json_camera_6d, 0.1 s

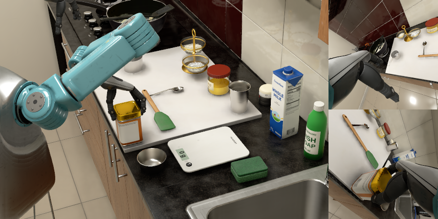R -119 13 1730, 16 96 24, 94 -22 24, 77, tips 16 5 124, 21 103 125, 4 91 125. L -319 -285 1813, 6 83 55, -42 52 -74, 96, tips 15 12 123, 21 -106 124, 4 -106 125. Camera 1056, -6 -83 -55
{"right": {"position": [-0.119, 0.013, 1.730], "rotation": [-0.289, -0.191, 0.938, 0.943, -0.224, 0.245], "gripper": 0.077, "thumb": [0.016, 0.005, 0.124], "index": [0.021, 0.103, 0.125], "middle": [0.004, 0.091, 0.125]}, "left": {"position": [-0.319, -0.285, 1.813], "rotation": [0.904, 0.191, -0.382, -0.423, 0.518, -0.744], "gripper": 0.096, "thumb": [0.015, 0.012, 0.123], "index": [0.021, -0.106, 0.124], "middle": [0.004, -0.106, 0.125]}}

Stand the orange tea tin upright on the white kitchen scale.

{"right": {"position": [-0.105, -0.008, 1.713], "rotation": [-0.288, -0.190, 0.938, 0.943, -0.225, 0.244], "gripper": 0.062, "thumb": [0.017, 0.033, 0.122], "index": [0.020, 0.087, 0.129], "middle": [0.004, 0.082, 0.124]}, "left": {"position": [-0.319, -0.285, 1.813], "rotation": [0.904, 0.191, -0.382, -0.423, 0.518, -0.743], "gripper": 0.096, "thumb": [0.015, 0.012, 0.123], "index": [0.021, -0.106, 0.124], "middle": [0.004, -0.106, 0.125]}}
